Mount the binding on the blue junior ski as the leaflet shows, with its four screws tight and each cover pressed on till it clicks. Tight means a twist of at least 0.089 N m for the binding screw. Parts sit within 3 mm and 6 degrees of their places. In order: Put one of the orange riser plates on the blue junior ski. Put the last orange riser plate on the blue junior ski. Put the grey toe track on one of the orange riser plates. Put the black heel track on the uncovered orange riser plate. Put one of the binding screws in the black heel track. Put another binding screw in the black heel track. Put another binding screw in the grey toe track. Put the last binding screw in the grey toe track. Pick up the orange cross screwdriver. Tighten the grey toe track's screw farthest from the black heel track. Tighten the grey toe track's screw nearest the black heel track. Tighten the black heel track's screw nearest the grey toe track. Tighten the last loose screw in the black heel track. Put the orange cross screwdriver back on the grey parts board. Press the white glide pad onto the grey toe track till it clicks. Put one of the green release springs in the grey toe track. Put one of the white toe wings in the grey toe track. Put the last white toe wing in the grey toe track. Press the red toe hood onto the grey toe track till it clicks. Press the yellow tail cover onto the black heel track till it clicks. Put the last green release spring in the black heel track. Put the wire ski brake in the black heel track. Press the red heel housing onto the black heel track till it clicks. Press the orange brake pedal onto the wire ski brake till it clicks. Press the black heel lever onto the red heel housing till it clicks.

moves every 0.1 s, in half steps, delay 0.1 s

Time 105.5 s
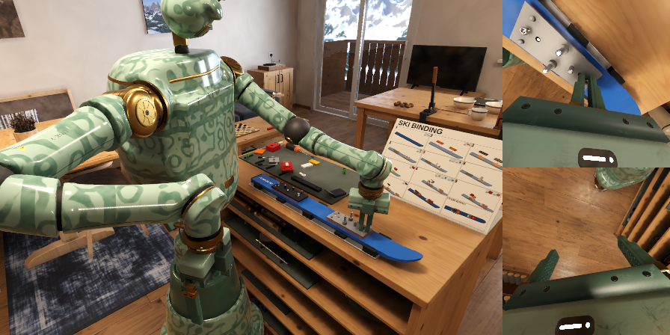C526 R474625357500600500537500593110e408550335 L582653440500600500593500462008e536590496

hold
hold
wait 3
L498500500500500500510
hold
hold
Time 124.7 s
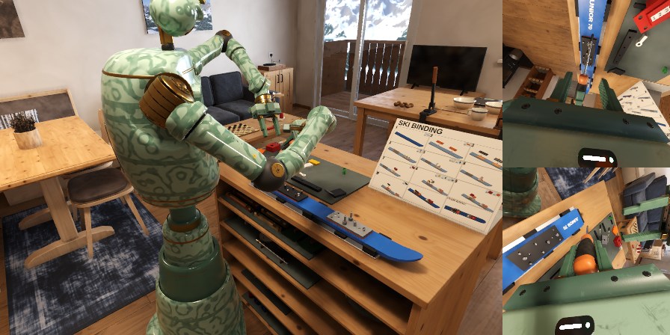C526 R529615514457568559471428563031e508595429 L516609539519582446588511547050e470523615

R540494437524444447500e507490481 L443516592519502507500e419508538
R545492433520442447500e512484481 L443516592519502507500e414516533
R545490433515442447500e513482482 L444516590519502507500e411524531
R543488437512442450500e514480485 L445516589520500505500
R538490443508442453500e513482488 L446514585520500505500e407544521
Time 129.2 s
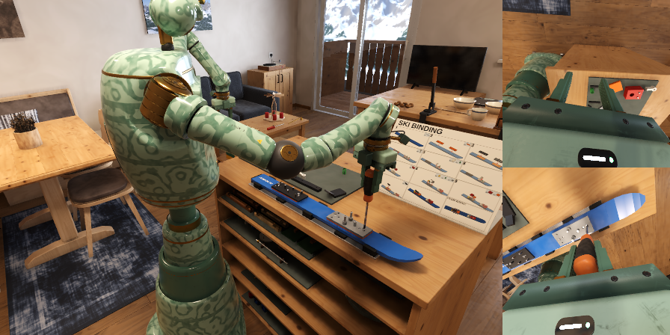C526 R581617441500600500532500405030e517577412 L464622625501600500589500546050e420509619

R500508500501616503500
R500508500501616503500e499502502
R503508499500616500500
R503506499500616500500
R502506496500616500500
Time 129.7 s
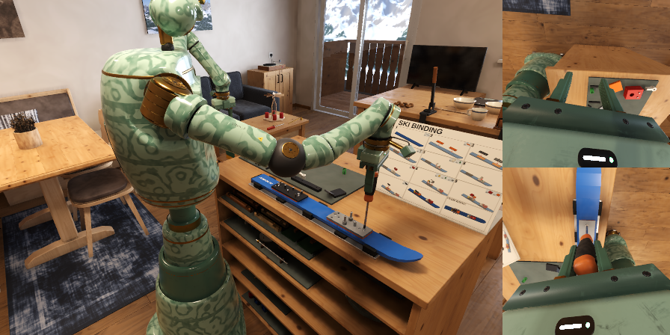C526 R582617441500600500431500428030e517576412 L464622625501600500589500546050e420509619

R502506496500616500500
R500506496500616500500
R500506496500616500500
R500506496500616500500
R499506497499616502500
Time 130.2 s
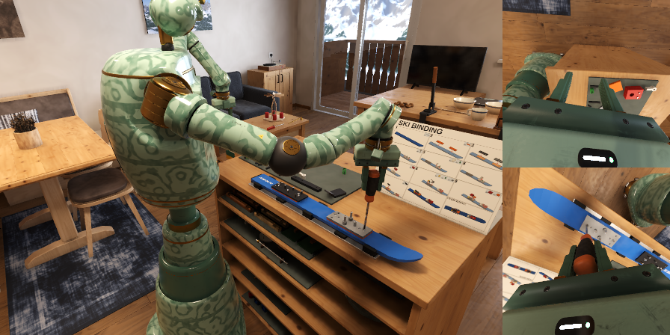C526 R582618440500600500404500527030e517574410 L464622625501600500589500546050e420509619

R497506496499616502500
R497506496500616500500
R496506496502616501500
R497506496502616501500
R496506498501616503500e499500497
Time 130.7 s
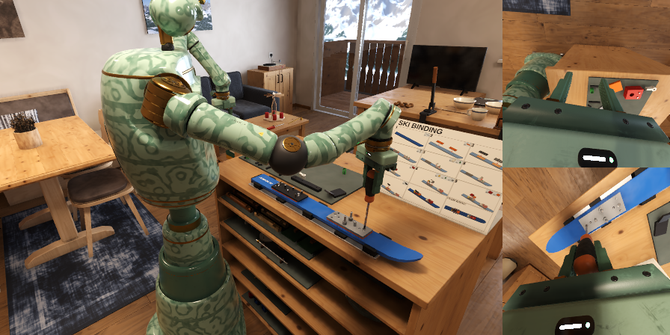C526 R581618439500600500479500598030e517572407 L464622625501600500589500546050e420509619

R496506500499616502500
R496506500499616502500
R496506500501616503500
R496506500502616501500
R496504500501606503500
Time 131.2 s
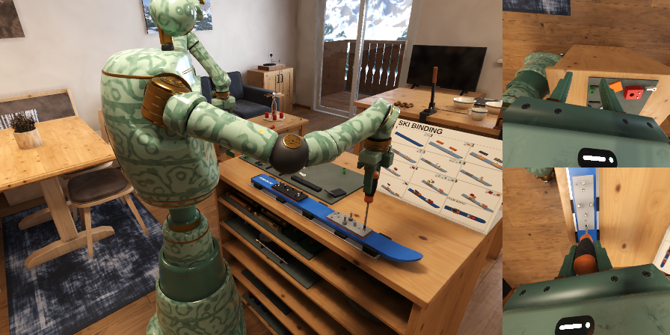C526 R581618440500600500577500564030e518571406 L464622625501600500589500546050e420509619

R498498499501552503500
R498492499499490502500
R498490499500438500500
R498492499500404500500
R501498498500390500500
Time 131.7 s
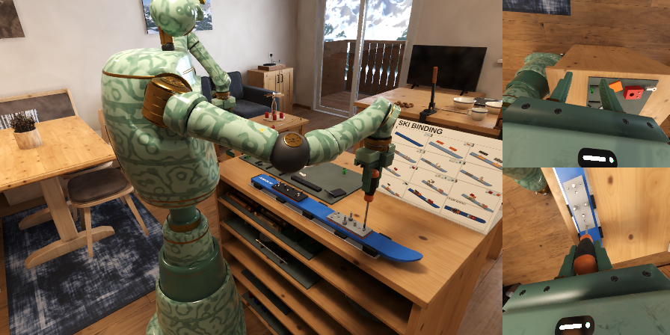C526 R581617440500600500579500562030e518569405 L464622625501600500589500546050e420509619

R503500499498388499500
R503500499498388499500e498514513
R501500498500386500500
R502500501500386500500
R502498501500388500500
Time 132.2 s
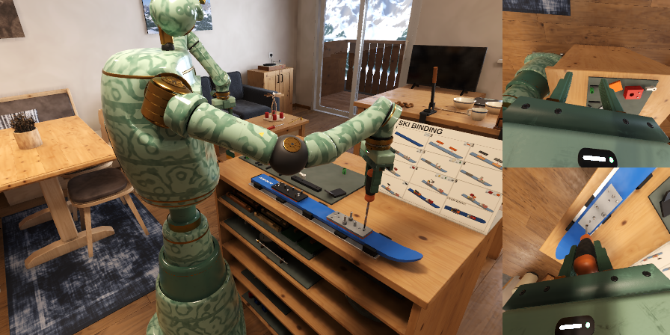C526 R581617439499600500484500599030e518572408 L464622625501600500589500546050e420509619

R502498501498388499500
R501500503499386497500
R501500503501386498500
R499498502500388500500
R499498502500388500500
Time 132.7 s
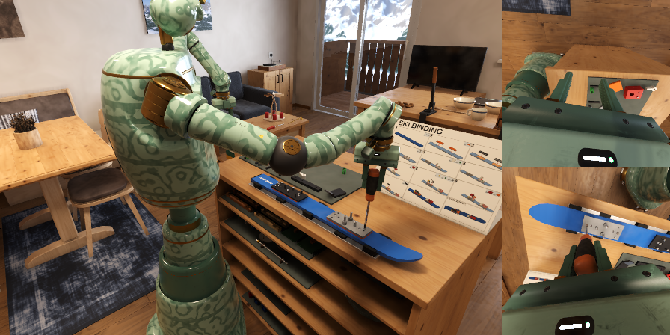C526 R582617440500600500406500533030e518574410 L464622625501600500589500546050e420509619

R499498502501388498500
R497500501501388498500
R496500503498386499500
R496500503498386499500
R497498501501386498500
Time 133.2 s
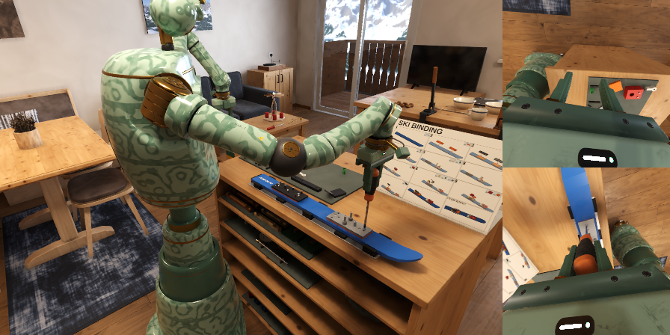C526 R582617441500600500425499433030e517575411 L464622625501600500589500546050e420509619

R497498501501388498500
R498498499500388500500e497512510
R496500498500386500500
R496500498500394500500
R498498499500434500500
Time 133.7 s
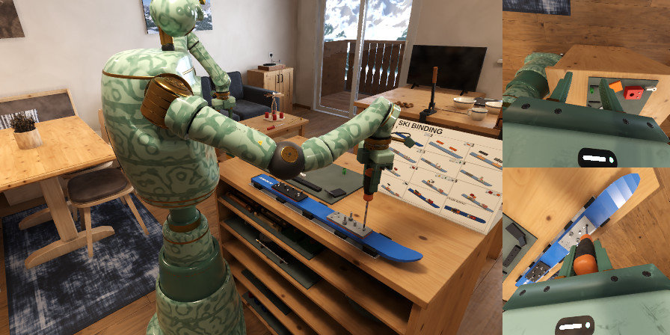C526 R581617441500600500522500403030e517578413 L464622625500600500589500546050e420509619

R497502501
R500508500
R500512500
R498512499500500500500
hold
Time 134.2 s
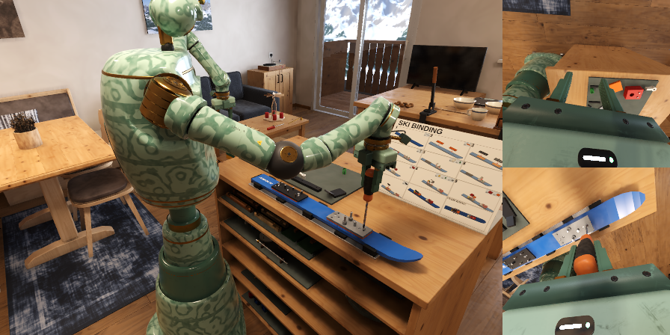C526 R581617441500600500541500409030e517578413 L464622625501600500589500546050e420509619

hold
R500506500
R498500499500494500500
R495498497501460498500
R492498494501430498500
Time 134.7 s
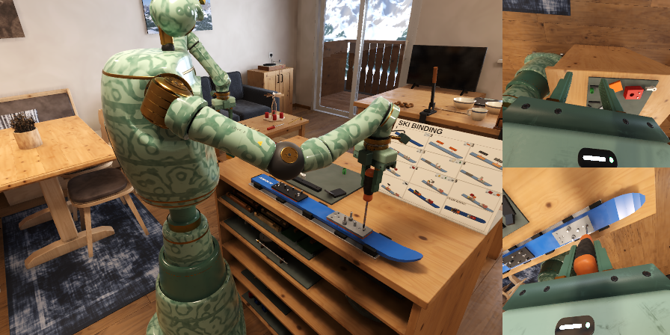C526 R581617441500600500546500411030e517578413 L464622625500600500589500546050e420509619

R490496493500448500500
R492496494
R495496497500498500500
R498498499
hold
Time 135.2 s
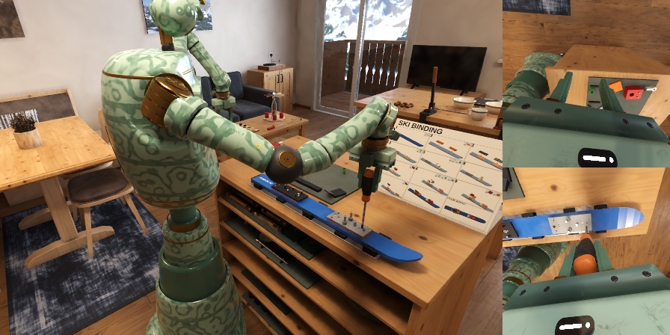C526 R579616439500600500571500429030e515580411 L464622625501600500589500546050e420509619

hold
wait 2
R505496503
R511494505
R509496504500498500500
hold
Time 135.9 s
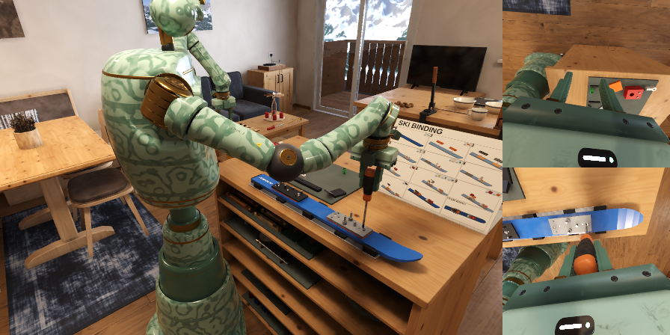C526 R580616440500600500570500429030e516578412 L464622625501600500589500546050e420509619

R500504500
R500508500
R499510502
R498512499
R498508499
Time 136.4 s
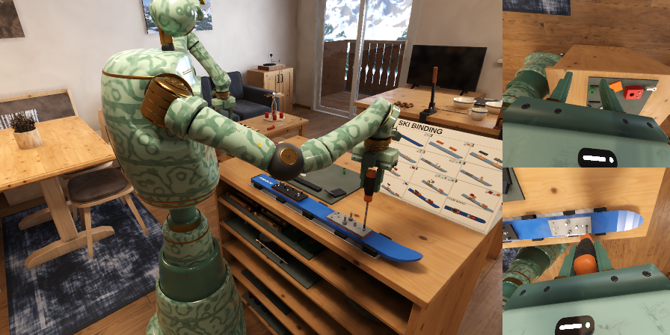C526 R581617440500600500571500430030e516579413 L464622625501600500589500546050e420509619

R498508499
hold
hold
R498498499
R498490499
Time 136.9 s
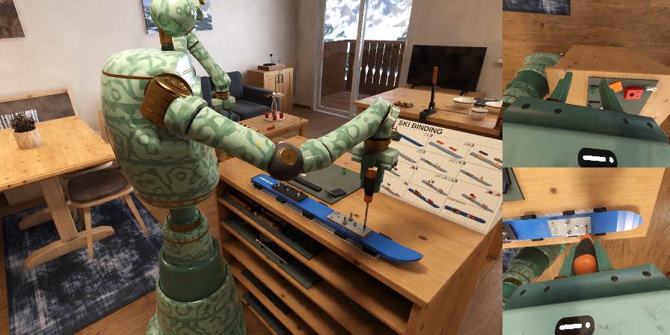C526 R581617440500600500571500430030e516579413 L464622625501600500589500546050e420509619

R496490498
R495494497
R496502498
R499508497
R500512500
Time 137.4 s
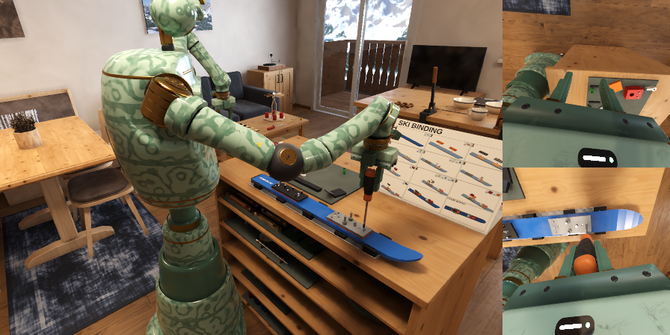C526 R580617440500600500571500430030e516579412 L464622625501600500589500546050e420509619

R500514500
hold
hold
hold
R498502499
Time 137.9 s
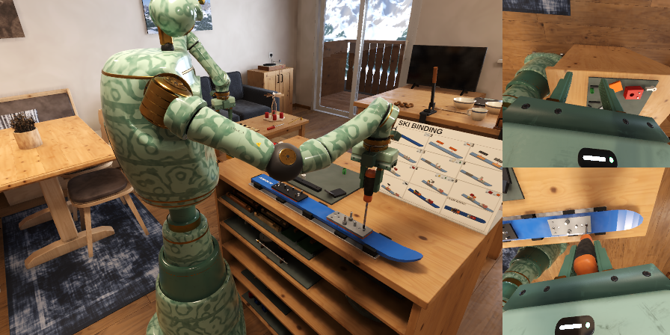C526 R580617440500600500571500430029e516579412 L464622625501600500589500546050e420509619

R498492499
R500488500
R501490503
R501496503
R502500501
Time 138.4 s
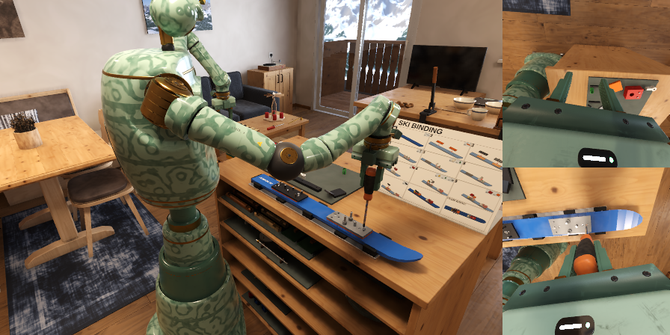C526 R581616440500600500571500430029e516578412 L464622625501600500589500546050e420509619

R500504500
R500508500
R500510500
R497512501
hold
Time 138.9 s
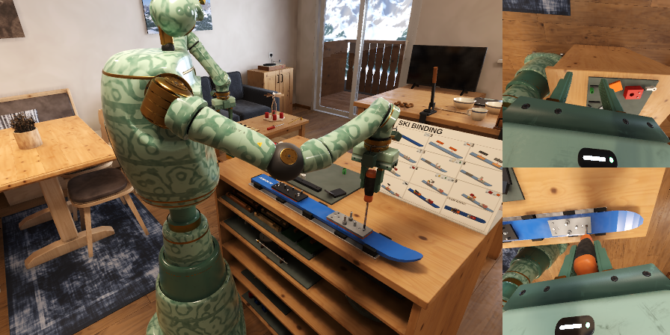C526 R581617440500600500571500430029e516579413 L464622625501600500589500546050e420509619

hold
hold
R500506500501550503500
R502506501501598503500
R500506500502614501500e499502502
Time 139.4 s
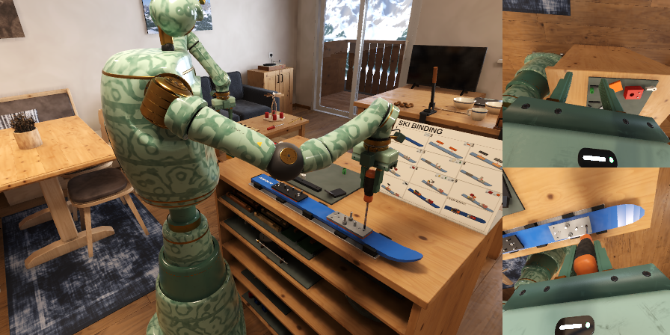C526 R581617440500600500551500414029e516579413 L464622625501600500589500546050e420509619

R500506500502616501500
R500504500502616501500
R500504500502616501500
R500504500502616501500
R500504500502618501500
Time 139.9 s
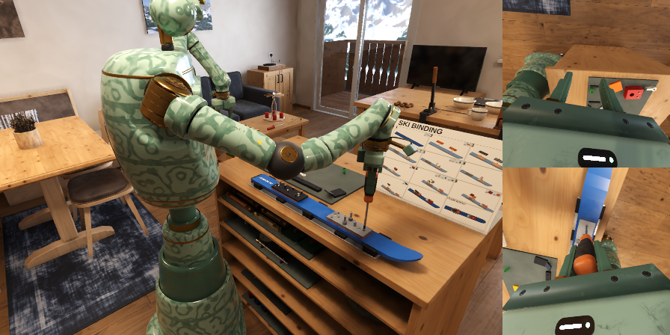C526 R581618440500600500448500414029e516578412 L464622625501600500589500546050e420509619

R501504498502616501500
R501504498502616501500
R500504500502616501500
R500504500500616500500e498502499
R500504500502616501500
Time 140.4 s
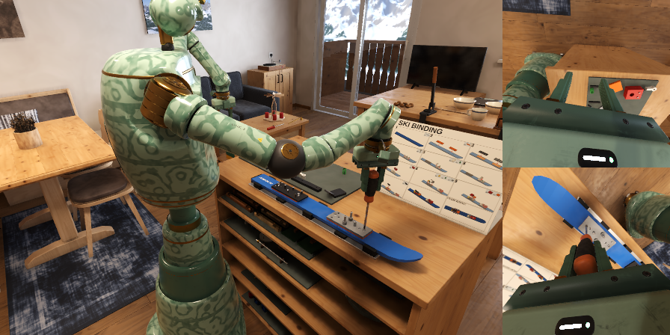C526 R581618440500600500400500507029e517576411 L464622625501600500589500546050e420509619

R499504497502618501500
R499504497502618501500
R498504499501616503500
R498504499501616503500
R498504499502616501500
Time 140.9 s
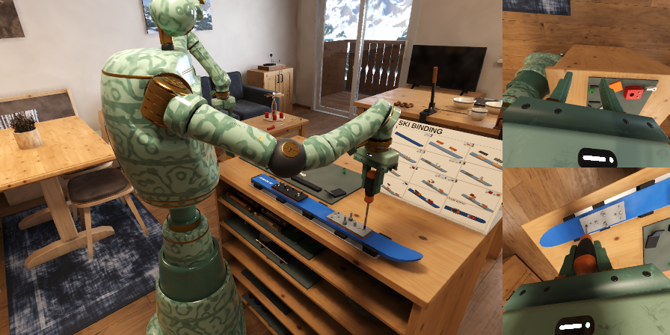C526 R581618440500600500460500592029e517575410 L464622625501600500589500546050e420509619

R498504499502616501500
R498504499502616501500e500500496
R497504501501616503500
R499504502501616503500
R497504501502618501500
